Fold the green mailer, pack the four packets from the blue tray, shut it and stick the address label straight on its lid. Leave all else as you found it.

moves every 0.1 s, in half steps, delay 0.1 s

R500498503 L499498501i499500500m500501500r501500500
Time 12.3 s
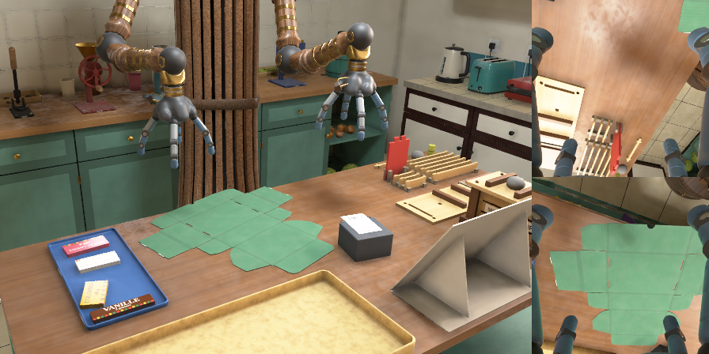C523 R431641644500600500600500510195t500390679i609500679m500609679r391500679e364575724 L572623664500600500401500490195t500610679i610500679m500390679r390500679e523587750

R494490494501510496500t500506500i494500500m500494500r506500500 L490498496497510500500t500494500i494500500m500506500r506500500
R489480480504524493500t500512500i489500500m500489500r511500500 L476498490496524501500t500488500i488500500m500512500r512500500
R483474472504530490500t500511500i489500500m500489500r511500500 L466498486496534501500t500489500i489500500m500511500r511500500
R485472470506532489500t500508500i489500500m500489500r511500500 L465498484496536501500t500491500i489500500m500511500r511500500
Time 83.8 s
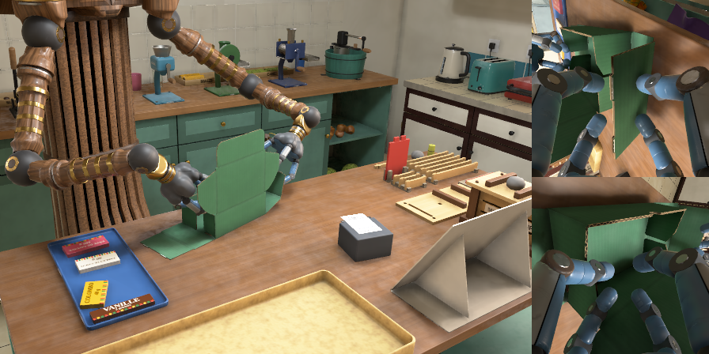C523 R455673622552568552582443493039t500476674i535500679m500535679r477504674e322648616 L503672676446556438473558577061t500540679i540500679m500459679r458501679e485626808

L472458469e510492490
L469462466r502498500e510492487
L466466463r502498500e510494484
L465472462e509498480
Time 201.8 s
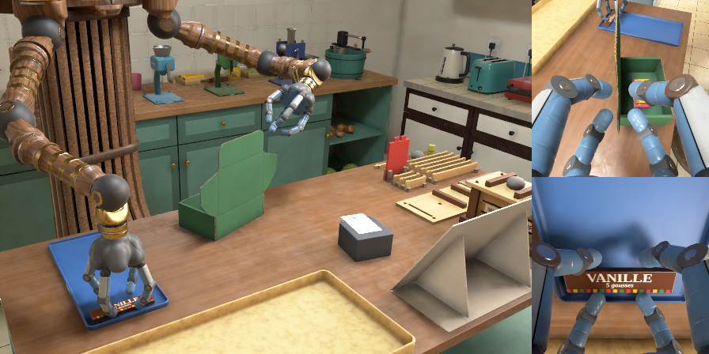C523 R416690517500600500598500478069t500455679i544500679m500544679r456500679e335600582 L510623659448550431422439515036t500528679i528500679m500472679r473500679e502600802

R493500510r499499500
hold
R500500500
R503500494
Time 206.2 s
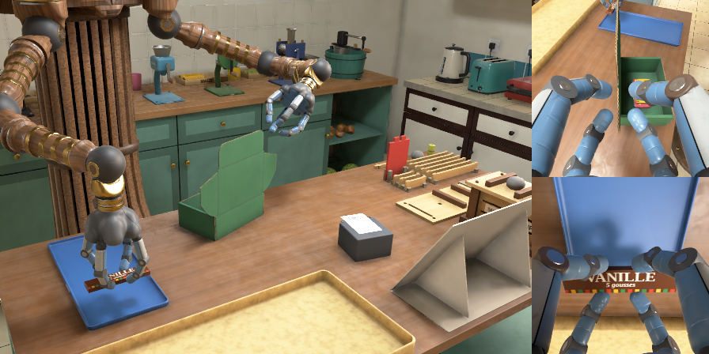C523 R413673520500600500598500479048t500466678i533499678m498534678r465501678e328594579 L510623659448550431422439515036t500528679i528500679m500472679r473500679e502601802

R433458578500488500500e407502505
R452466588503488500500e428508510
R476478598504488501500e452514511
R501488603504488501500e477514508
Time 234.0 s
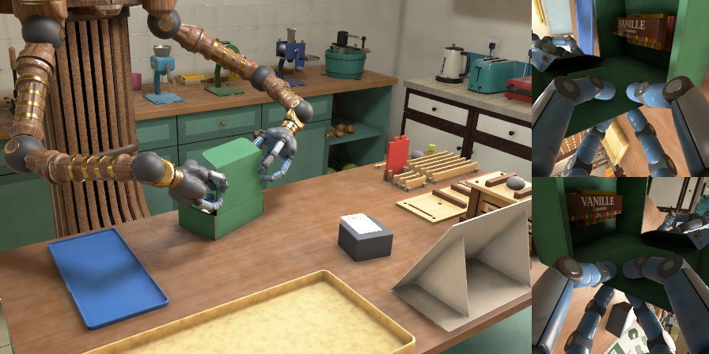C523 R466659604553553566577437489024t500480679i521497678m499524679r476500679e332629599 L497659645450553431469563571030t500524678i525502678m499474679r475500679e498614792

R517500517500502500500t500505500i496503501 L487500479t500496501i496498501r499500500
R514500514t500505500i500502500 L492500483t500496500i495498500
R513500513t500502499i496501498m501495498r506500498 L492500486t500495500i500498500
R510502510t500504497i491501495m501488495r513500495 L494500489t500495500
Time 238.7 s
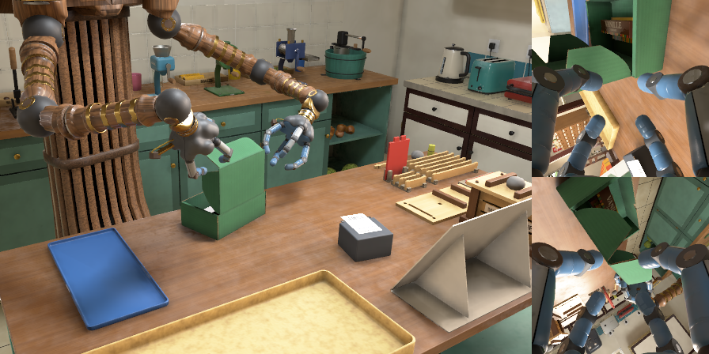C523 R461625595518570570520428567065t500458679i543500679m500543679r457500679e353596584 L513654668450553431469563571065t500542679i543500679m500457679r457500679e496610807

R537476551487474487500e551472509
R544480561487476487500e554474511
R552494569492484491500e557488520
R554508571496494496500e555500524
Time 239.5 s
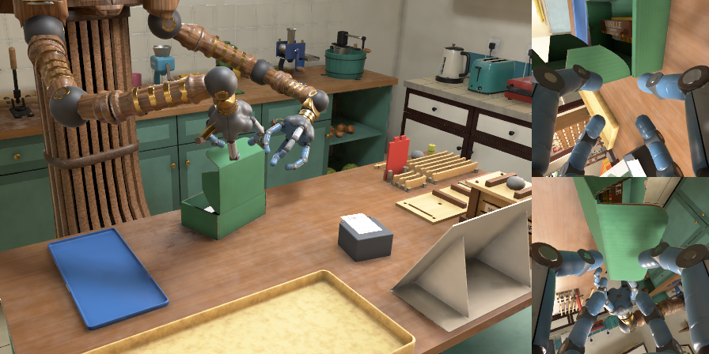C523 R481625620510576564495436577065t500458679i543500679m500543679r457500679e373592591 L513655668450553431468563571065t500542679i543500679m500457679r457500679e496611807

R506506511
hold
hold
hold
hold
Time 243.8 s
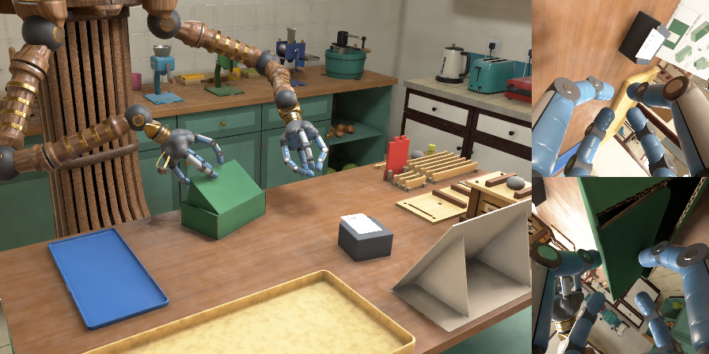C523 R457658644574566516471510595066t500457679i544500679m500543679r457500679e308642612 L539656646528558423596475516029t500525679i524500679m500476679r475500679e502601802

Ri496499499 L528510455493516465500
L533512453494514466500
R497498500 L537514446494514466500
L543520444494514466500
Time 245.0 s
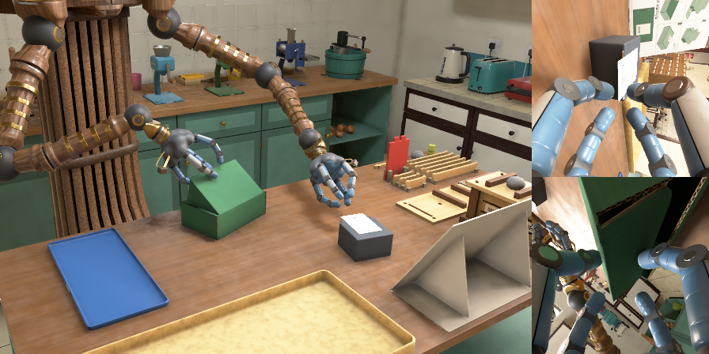C523 R457658644574565516471511595066t500457679i542501679m500543679r457500679e308642612 L564672627532537413575434499029t500525679i525500679m500476679r475500679e502608778

hold
hold
R494514506493500490500
R489526511487500484500t500502499i499496500
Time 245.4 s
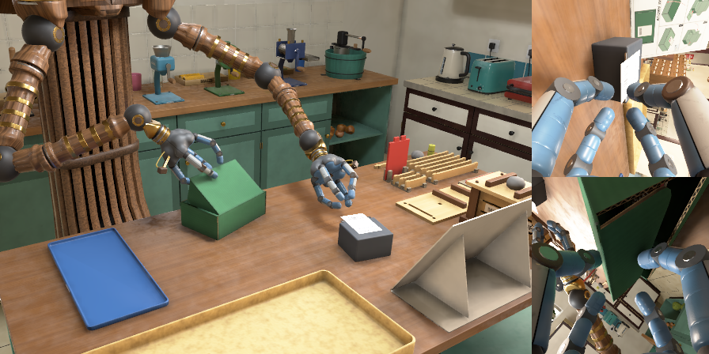C523 R457658644574565516471510595066t500457679i542500679m500543679r457500679e308642612 L564673627532537413575434500029t500525679i525500679m500476679r475500679e502608778

R490530510494500491500
R494526506506500506500 L499496501
R499510501516500518500e533492482
R501494499521500527500
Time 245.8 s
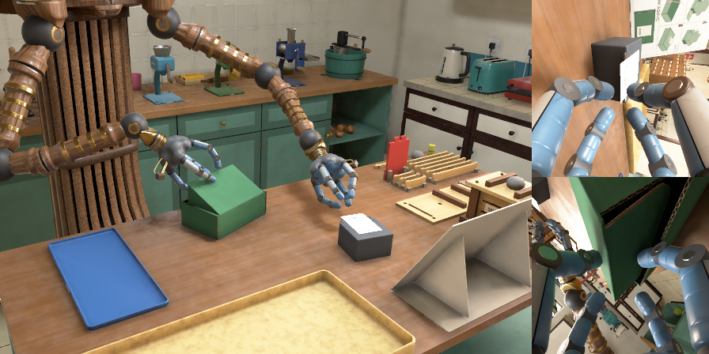C523 R455664646576564514471513595065t500458678i543499679m500543679r457500679e304645615 L564672628532537413575434500029t500525679i525500679m500476679r475500679e502608778

R503490500523500531500
R503492500524500530500i498498499
R501498499524500530500t500499500i500501499
R501502499524498530500i501503500
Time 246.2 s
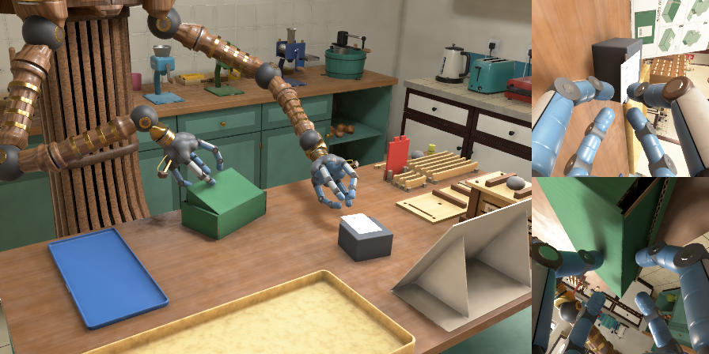C523 R456663645562574524471493595064t500458678i542497679m500543679r457500679e314640609 L564673627532537413575434500029t500525679i525500679m500476679r475500679e502608778

R503508497524498530500
R503514497524500530500
R503520497521500527500
R501526499517500523500
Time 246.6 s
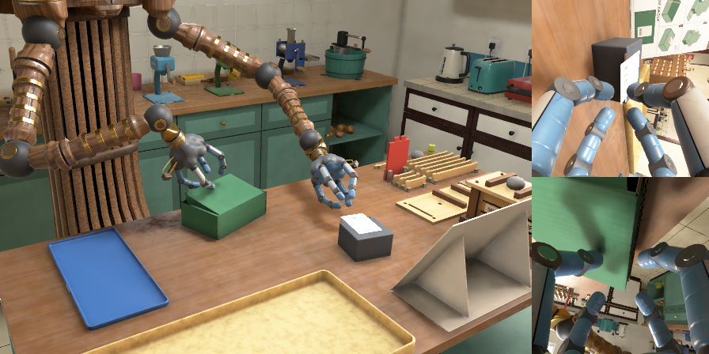C523 R456665645542581540476467591065t500458678i542500679m500543679r457500679e327634602 L564673627532537413575434500029t500525679i525500679m500476679r475500679e502608778

R499524499511500514500t500500501
R497518500t500499501
R496510501
Rt500496502
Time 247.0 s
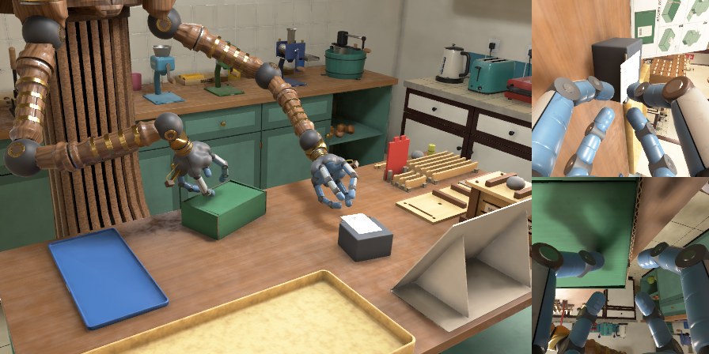C523 R456669645535582546479460589062t500461678i542500679m500543679r457500679e330633602 L564673627532537413575434500029t500525679i525500679m500476679r475500679e502608778

Rt500495502
Rt500494503
R496500501t500498502i497500500m500497500r503500500 L499500496
R492472489504504504500t500505502i492500500m500492500r509500500 L501510482500498500500
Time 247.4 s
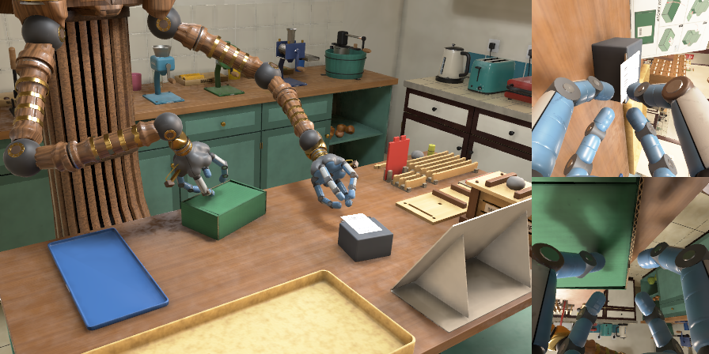C523 R456669645536582545479460589062t500461677i542500679m500543679r457500679e330633602 L564673627532537413575434500029t500525679i525500679m500476679r475500679e502608778

R486442475506510506500t500511501i488500500m500488500r513500500 L504520465
R490444465510518510500t500513500i488500500m500488500r513500500 L509520455
R496468465513524516500t500507500i489500500m500489500r508500500 L510514453500498500500
R501484470514528517500t500505500i494500500m500494500r506500500 L510508459
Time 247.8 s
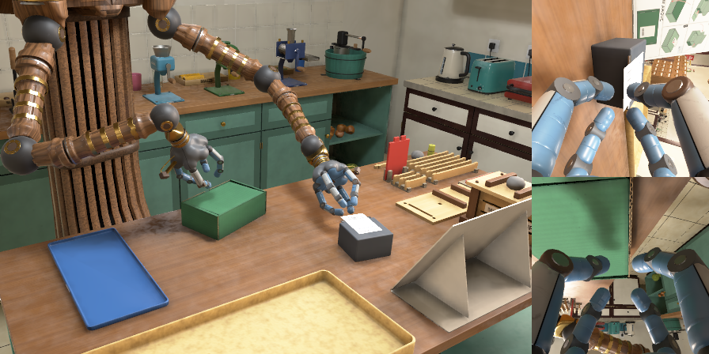C523 R455660639535582546491454588039t500472679i530500679m500531679r470500679e330630599 L566677619533537413575434500029t500525679i525500679m500476679r475500679e501610766

R504490473514530517500t500503499i498500499m500498499r503500499 L510504468
R506492477514530514500t500507498i494500497m500494497r508500497 L509498477
R507492479513528516500t500501500i499500500m500498500r502500500e511492494 L506496486
R507494482514528517500e516488493 L503496494
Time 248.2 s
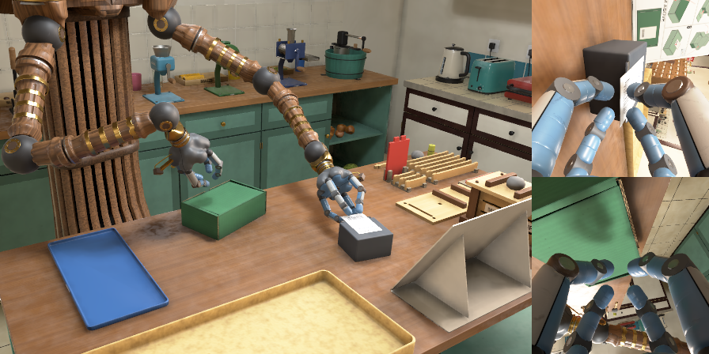C523 R456658634535581547513446583029t500476679i525500678m500526678r475500678e330629599 L569678613533537413576435501029t500525679i525500679m500476679r475500679e501609759

R510496482514530517500r498500501 L499498499
R510498482513530516500
R510498482513528516500t500499500
R509496483513528516500
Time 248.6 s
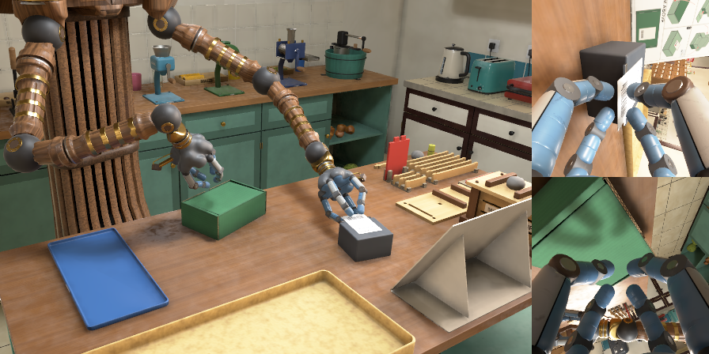C523 R458657630535581547538442572029t500476679i525500679m500525679r476500679e333628598 L569678612533537413576435501029t500525679i525500679m500476679r475500679e500608757

R510496484513530516500
R510498484514530514500
R511498483514528514500
R510498482514528517500e517490494
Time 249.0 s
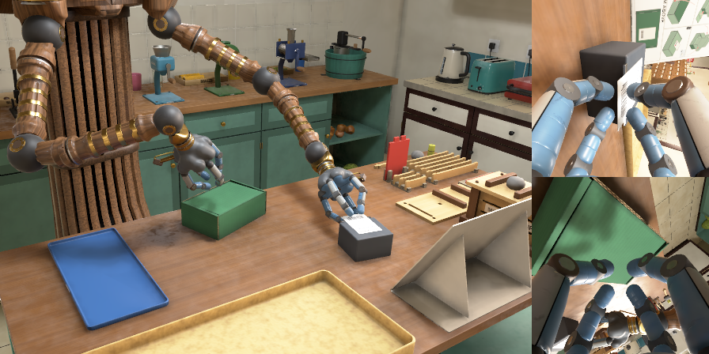C523 R461657626536580548559441554030t500475679i525500679m500525679r475500679e335628598 L569678612533537413576434501029t500525679i525500679m500476679r475500679e500609757

R510496484514530517500e516488493
R511498483513530516500
R513498484513528516500
R513498484513528516500
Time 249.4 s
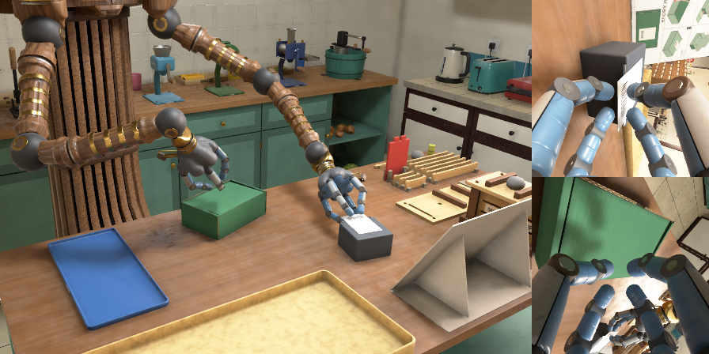C523 R464657621536579549579446530030t500475679i525500679m500525679r475500679e338626597 L569678612533537414576434501029t500525679i525500679m500476679r475500679e500609757

R511498486513528516500
R510498487511526514500
R509498489510522510500
R506498492507516507500
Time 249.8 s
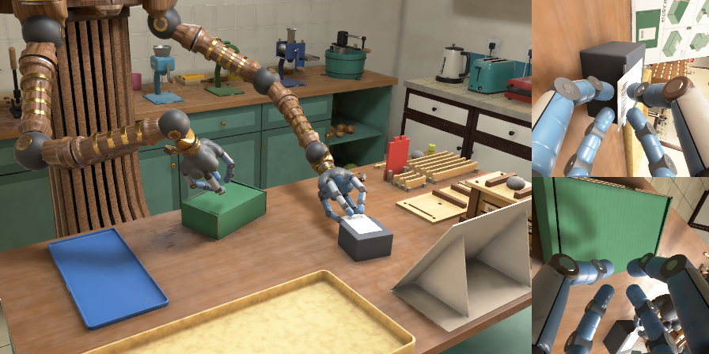C523 R467657618536579549588453511030t500475679i525500679m500525679r475500679e340626598 L569678612533537414576434501029t500525679i525500679m500476679r475500679e500609757

R503498494504510504500
hold
hold
hold
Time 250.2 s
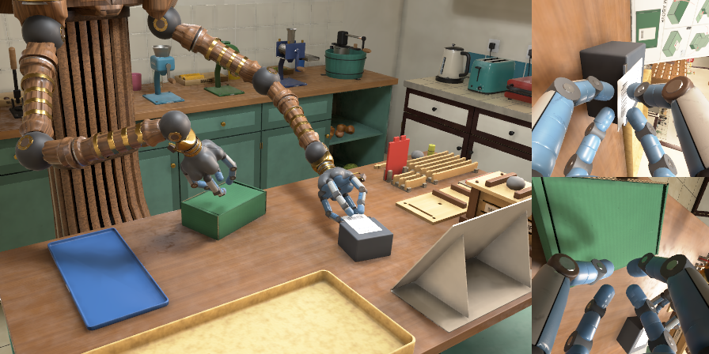C523 R468657617538579549590456501030t500475679i525500679m500525679r475500679e341626598 L569678612533537413576434501029t500525679i525500679m500476679r475500679e500609758

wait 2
R499500501
R500500503
hold
R499498501
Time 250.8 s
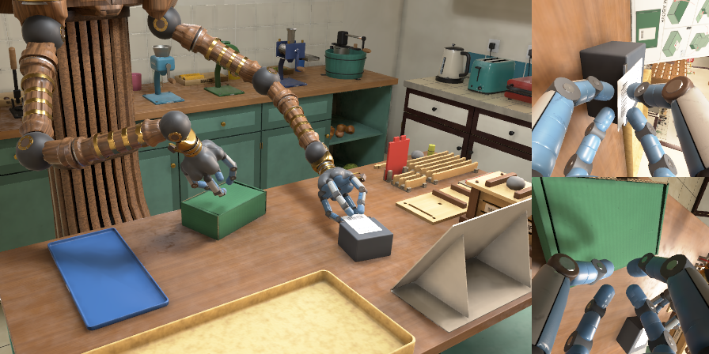C523 R468657617538579549590456501030t500475679i525500679m500525679r475500679e341626598 L569678612533537413576434501029t500525679i525500679m500476679r475500679e500609757

hold
Lt500497500i498500500m500502500r502500500
Lt500495500i496500500m500504500r505500500
Lt500495500i496500500m500505500
Lt500495500i495500500m500505500r505500500
Lt500495500i495500500m500505500r505500500
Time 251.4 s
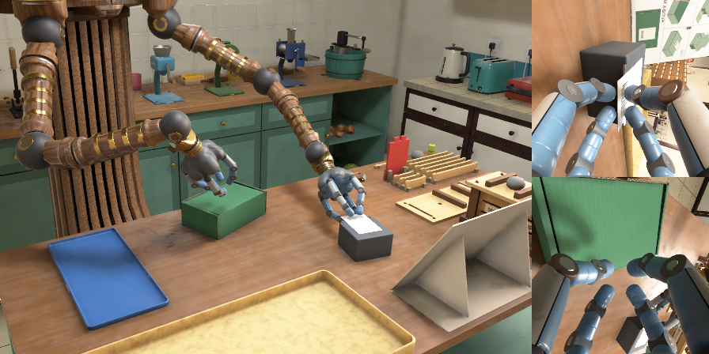C523 R468657617538579549590456501030t500475679i525500679m500525679r475500679e341626598 L569678612533537413576434501021t500520679i521500679m500479679r479500679e500609757

Lt500495500i495500500m500505500r505500500
Lt500495500i495500500m500505500r505500500
Lt500495500i495500500m500505500r505500500
Lt500495500i495500500m500506500r506500500
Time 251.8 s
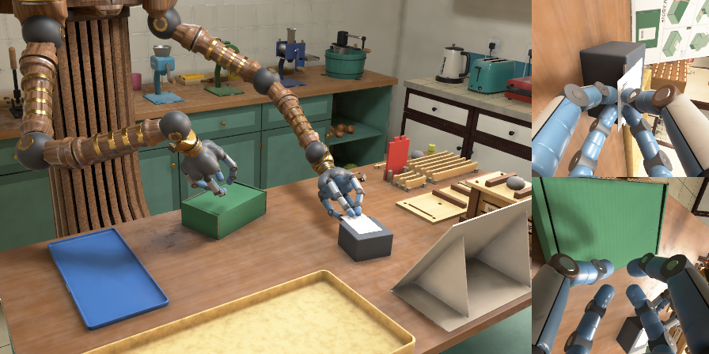C523 R468657617538579549590456501030t500475679i525500679m500525679r475500679e341626598 L569678612533537413576434501008t500513679i515500679m500485679r485500679e500609758

Lt500500499i494500500m500506500r506500500
Lt500498499i498500499m500503499r502500499
Lt500494497i492500495m499508495r507499495
Lt500489495i487500492m499513491r513499491
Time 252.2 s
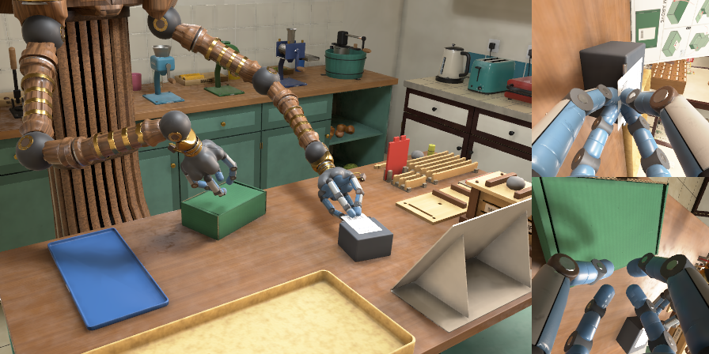C523 R468657617538579549590456501030t500475679i525500679m500525679r475500679e341626598 L569678612533537413576434501005t500513679i513500680m500488680r487501680e500609758

Lt500488493i484500490m499516489r517499489
Li485500491m499515491
Li486500492r516499491
Lt500490494i487500492r515499491
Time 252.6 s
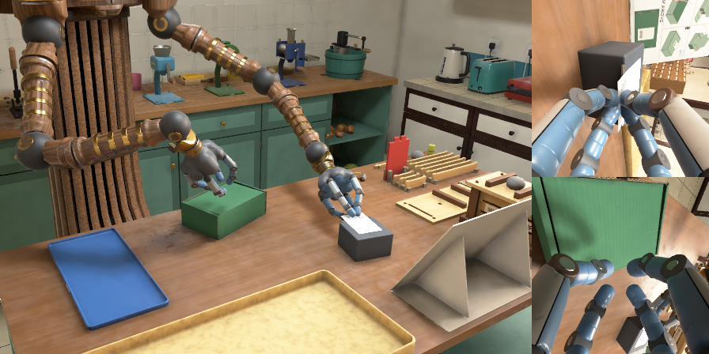C523 R468657617538579549590456501030t500475679i525500679m500525679r475500679e341626598 L569678612533537413575434501002t500511679i511500678m500489679r488501679e500609757

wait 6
Lr515498491
hold
L497494503
L497486503
L496476504
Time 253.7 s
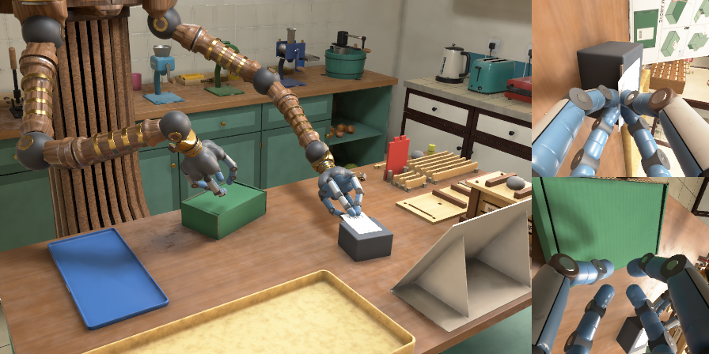C523 R468657617538579549590456501030t500475679i525500679m500525679r475500679e341626598 L570676612533537413575434501002t500511678i511500678m500489679r489500678e501608758

L496466504i488500493r515500491
L496452504t500491495i490500494m500512493r513500492
L496438501t500493496i493500496m500509495r510500494
L497432500
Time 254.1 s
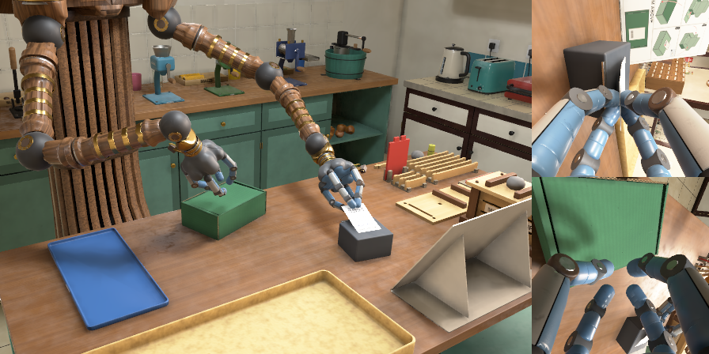C523 R468657617538579549590456501030t500475679i525500679m500525679r475500679e341626598 L569667612534537414575434501002t500511678i511500678m500489678r489500678e504602762

L497436500i491500494
L497460500
Li491500495r511500494
hold
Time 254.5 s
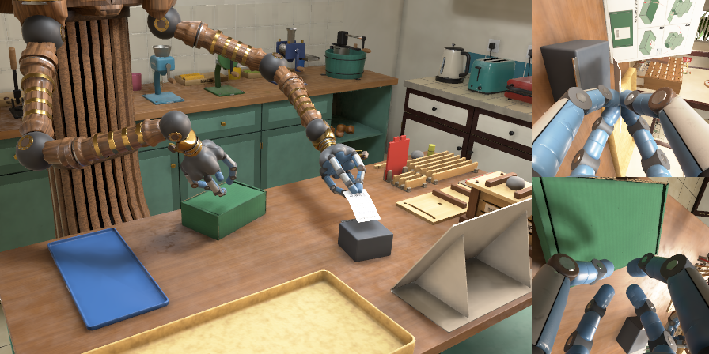C523 R468657617538579549590456501030t500475679i525500679m500525679r475500679e341626598 L569658612534538414576434501002t500511678i511500678m500489678r489500678e507596764

L499498501
Lr510500494
hold
hold
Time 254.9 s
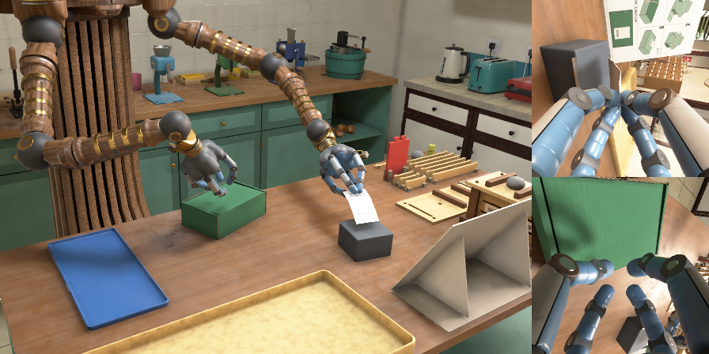C523 R468657617538579549590456501030t500475679i525500679m500525679r475500679e341626598 L569658612533537414576434501002t500511678i511500678m500489678r489500678e507596764

L497496503
hold
hold
hold
L453496513500492500500
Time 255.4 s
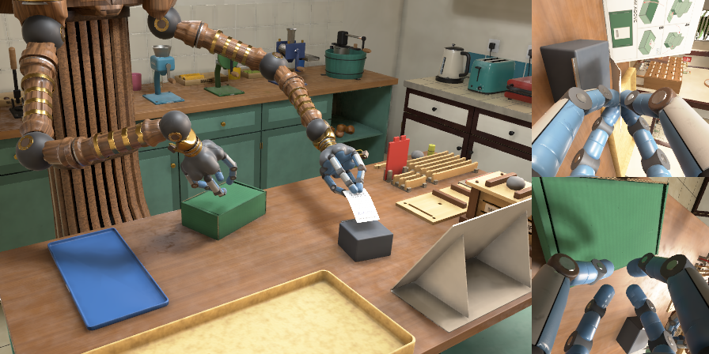C523 R468657617538579549590456501030t500475679i525500679m500525679r475500679e341626598 L569658612533537414576434501002t500511678i511500678m500489678r489500678e507596764

L412490525500484500500
L400482532500482500500t500492496i489500494m500510494r512500494
L401480531499482499500t500491495i488500493m500512493r513500492e440606539
L400486527499482499500t500490494i486500492m500513492r515500491e433604527
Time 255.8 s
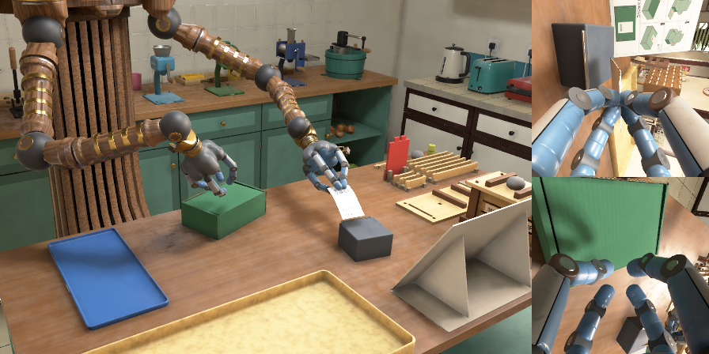C523 R468657617538579549590456501030t500475679i525500679m500525679r475500679e341626598 L555656617541538417575435507002t500511678i511500678m500489678r489500678e501611775

L400490527499482499500
L401490528499482499500
L401490528500484500500m501513492
L398492528500484500500
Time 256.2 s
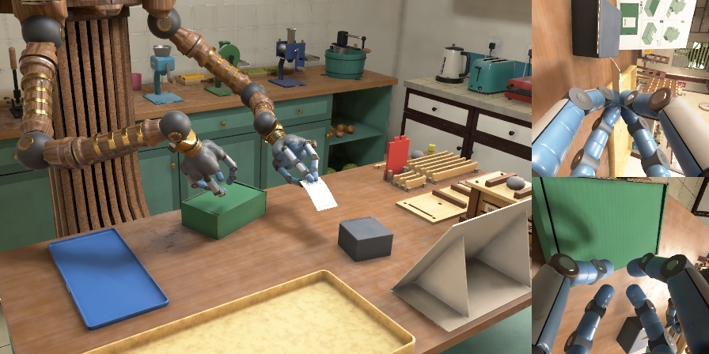C523 R468657617538579549590456501030t500475679i525500679m500525679r475500679e341626598 L534654623551538423573434517001t500510678i511500678m500489678r489500678e486631781

L398496528500484500500
L398498525499484499500m501513493
L400498527499484499500
L400498527500484500500
